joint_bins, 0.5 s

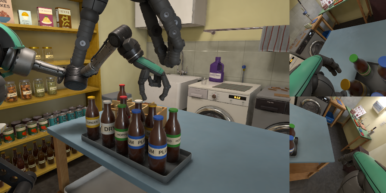R joints 122 83 -81 124 -91 90 -139, 399 -300 356, 0 0 -100, 100 0 0, 96, tips 15 -12 123, 21 106 124, 4 106 125, -13 107 122, -28 104 102. L joints 66 22 -49 100 36 -97 45, 548 45 208, 1 0 -100, -99 11 -1, 44, tips 15 -18 124, 23 -76 125, 6 -76 125, -10 -40 66, -22 -40 59. Torso joints 304. Base. Camera 359 -559 368, 25 94 -25, 97 -25 1

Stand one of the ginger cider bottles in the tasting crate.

128 128 128 128 128 128 128 255 128 128 128 128 128 128 128 128 128 128 128 128 128 128 128 117 132 124 131 121 138 130 116 128 128 128 128 128 128 128 128 128 128 128 128 128 128 128 128 128 128 128
